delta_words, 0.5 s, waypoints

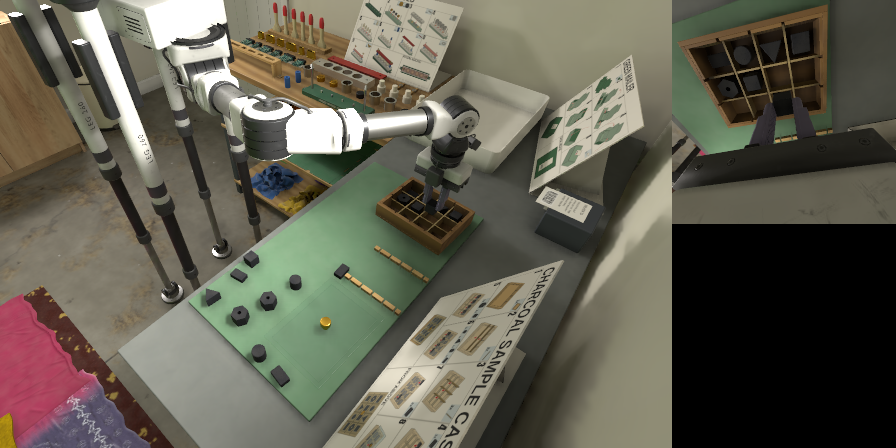R 242 621 668, 0 100 -1, 75 0 -67, 25. Base. Camera 1526, 1 72 69, 100 -2 0

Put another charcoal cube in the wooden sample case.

R right 12 down 18 away 20 cw 1 close 2 B499500500
